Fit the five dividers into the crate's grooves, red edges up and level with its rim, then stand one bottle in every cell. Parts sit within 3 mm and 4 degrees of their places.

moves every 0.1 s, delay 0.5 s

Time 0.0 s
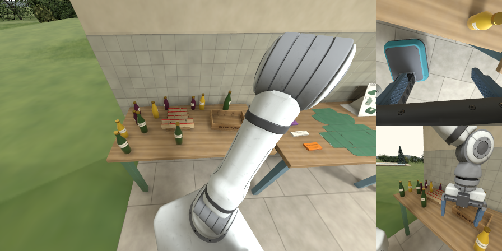C545 R593627356500600500592500539110e542519296

hold
B503500498
B509500492
B518500483
B528499471
B537499461
R500500500 B543499452
R501500500 B548498445
B551497439
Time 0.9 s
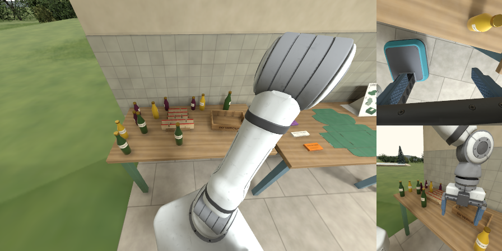C545 R592627356500600500592500539110e542519296

B553496435
B552496436
B549495438
B544495444
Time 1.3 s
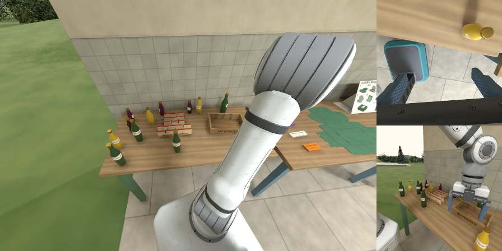C545 R593627356500600500592500539110e543519294

B537494452
B529493466
B519493480
R500500499 B509492497
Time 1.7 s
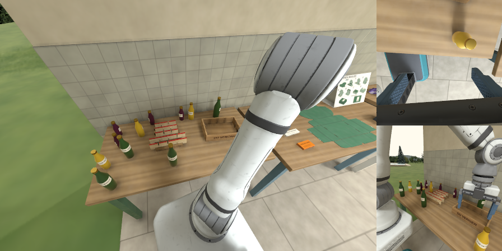C545 R593627356500600500592500539110e543519294

R499500499
hold
hold
hold
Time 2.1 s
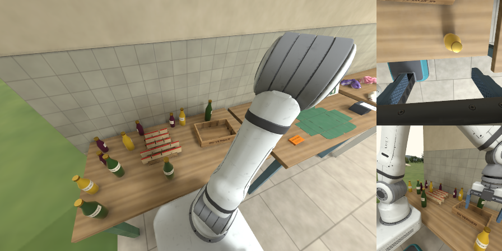C545 R593627356500600500592500539110e542519295

hold
hold
R492499501500500500460 B500500500
R481500503500500500460
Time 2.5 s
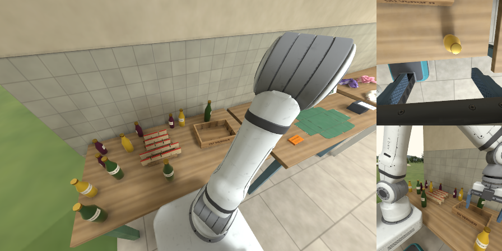C545 R592627356500600500592500539110e542519296

R466503505500500500460
R455508507500498500460
R448512508500495500460
R445513509500491500460
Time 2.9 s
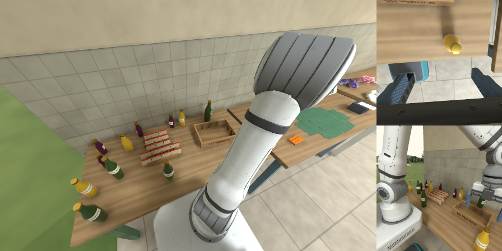C545 R592627356500600500592500539110e542519296

R444514508500485501460
R444515508500481501460
R445516508500479501464
R445516509500478501500
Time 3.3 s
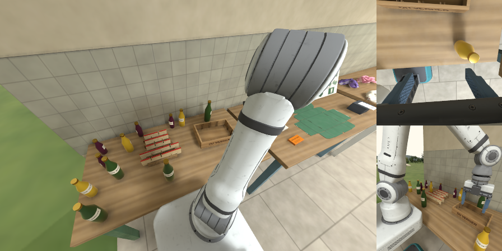C545 R577629358501600500591499541084e537518294

R445516509500478501500
R445516509500478500500
R445516508500478500500
R444516509501477501500
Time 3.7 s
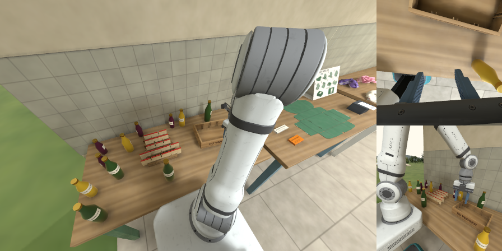C545 R557635361501600500583500556053e531517295

R444515509500477501500
R445515509500478501500
R445515509500478501500
R444515510500478501500
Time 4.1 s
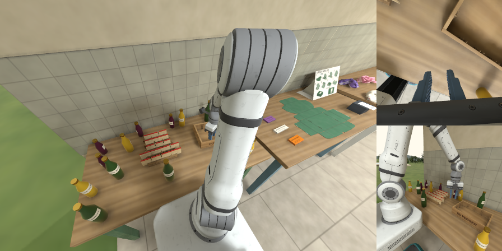C545 R532642365501600500558500581026e525518299

R444515510500478501500
R444515510500478501500
R445515509500478501500
R444516509500478501500
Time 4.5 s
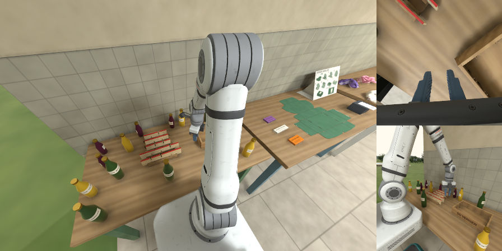C545 R509648368501600500530500595026e518520306

R444517509500478501500
R445517510500479501500
R446517509501483501500
R449516509501488501500
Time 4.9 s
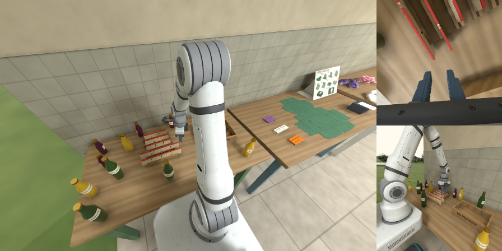C545 R486655372501600500499500600026e507525314

R460515507500493500500
R474512505500497500500
R488507502
hold
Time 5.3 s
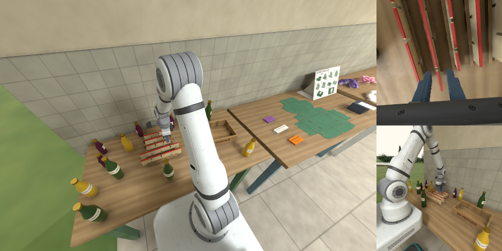C545 R463661376500600500470500595026e495532322

R500499500
hold
hold
R500500500
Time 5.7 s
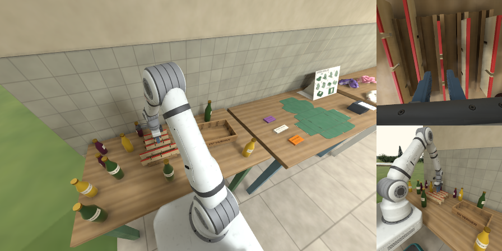C545 R448667378501600500461500592026e484540326

R500503501
R499509502
R499516502
R499522502
R500523501
R500520500
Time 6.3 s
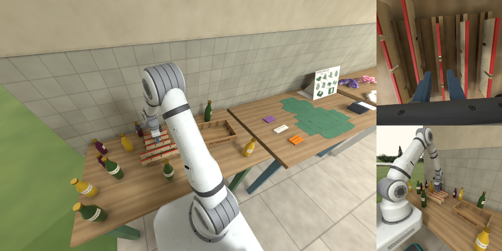C545 R448667378500600500461500592026e483540327

R500513499
hold
hold
hold
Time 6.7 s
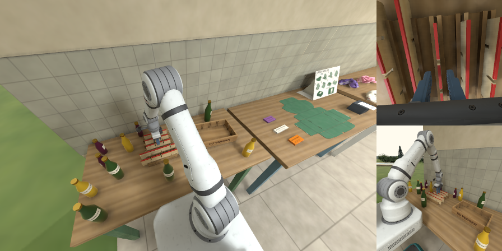C545 R447673379500600500461500592026e481544330

R500500500500500500474
hold
hold
hold
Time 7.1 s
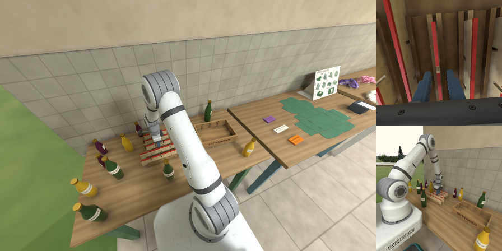C545 R447679379500600500461500592026e480547332

hold
hold
hold
hold
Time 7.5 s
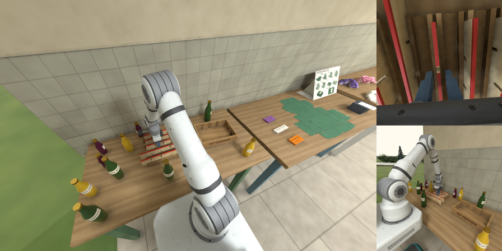C545 R447679379500600500461500592016e479547332

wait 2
R500490500
R501481501
R507475502
R515475504
R529477509
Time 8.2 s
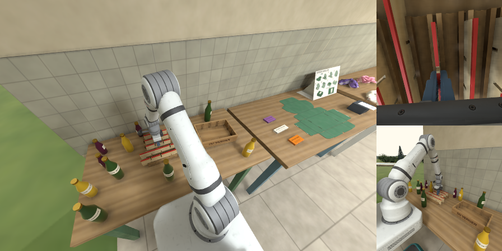C545 R447679379500600500461500592004e479547332

R542479513500502500500
R550483515500509500500
R553486515500516500500
R553489515500522500500
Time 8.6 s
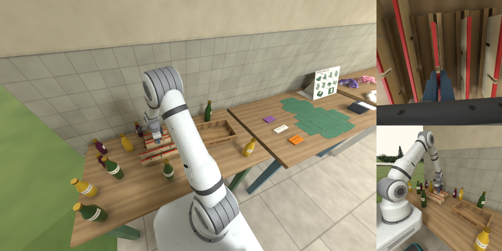C545 R449672379500600500461500592004e482543330

R553490516500526499500
R553492516500528499500
R554494516500528499500
R554496516500529500500
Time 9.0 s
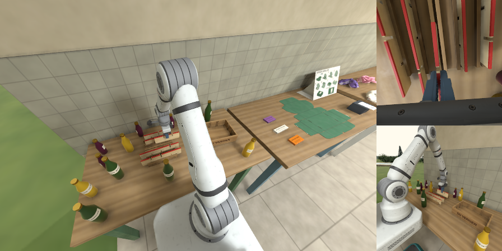C545 R466664385499600500469500595004e492537328

R554497517500529500500
R554497516500528499500
R554497516500528499500
R554497516500528499500
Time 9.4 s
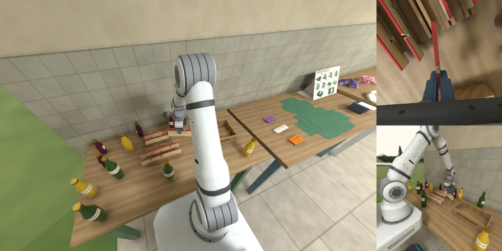C545 R489660391500600500506500600004e505534329

R554498516500529500500
R554498517500529500500
R554498516500528500500
R554498516500528499500
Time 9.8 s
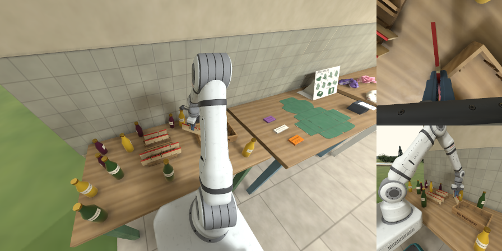C545 R511658398500600500545500589004e515535332

R554499516500527499500
R552500516500522499500
R549502514500516500500
R538503511500510500500
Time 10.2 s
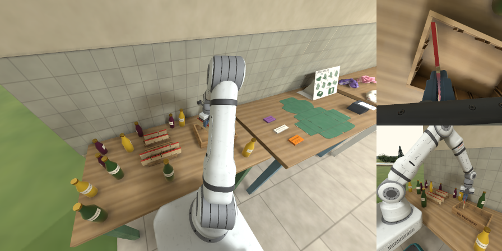C545 R534658405499600500578501563004e526537336

R525504508
R512502504
hold
hold
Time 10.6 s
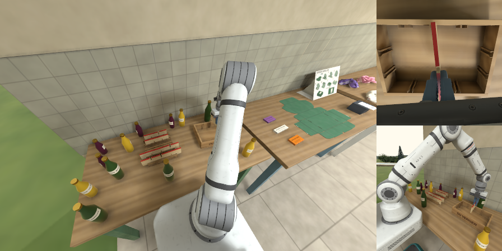C545 R555657412500600500594500533004e537542339

hold
hold
hold
R501505501
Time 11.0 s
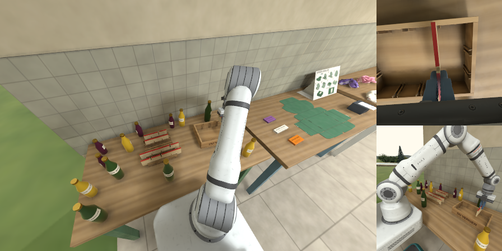C545 R565658415500600500596500527004e543547342

R502510502
R503514503
R502514502
R501513501
R500512500
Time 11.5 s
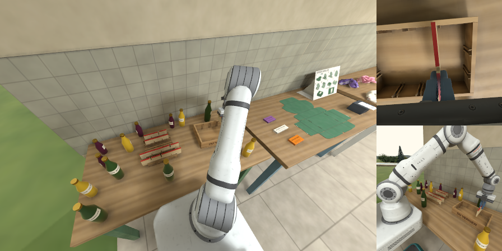C545 R565658415500600500596500527004e543546342

R500514499
R500519500499500499500
R499524500
R499526500
